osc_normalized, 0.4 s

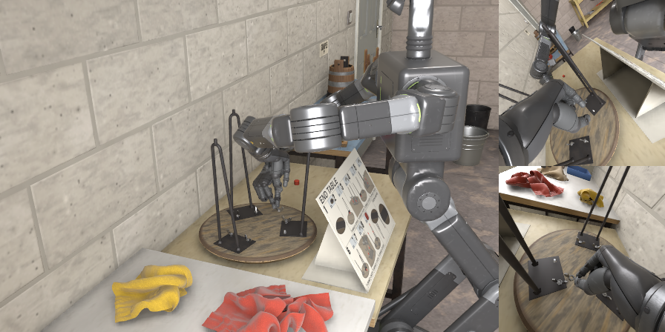R 387 -133 85, -23 25 -94, 70 71 2, 0, tips 15 37 125, 17 51 125, 6 44 68, -10 41 61, -21 40 55. L 362 46 234, -11 -2 -99, 44 90 -7, 7, tips 15 -31 124, 16 -63 125, 6 -43 74, -10 -40 66, -21 -40 60. Base. Camera 381 1360 818, 5 -93 -37, -100 -4 -4

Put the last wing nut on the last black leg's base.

[-0.044, 0.274, 0.044, -0.002, 0.005, 0.674, 0.99, 0.000, 0.000, 0.000, 0.000, 0.000, 0.000, 0.000, 0.000, 0.000, 0.000, 0.000, 0.000, 0.000, 0.000, 0.000, 0.000, 0.000, 0.000, 0.000, 0.000, 0.000, 0.85, 0.000, 0.000, 0.000, 0.000, 0.000, 0.000, 0.000, 0.000, 0.000, 0.000, 0.000, 0.000, 0.000, 0.000, 0.000, 0.000, 0.000, 0.000]
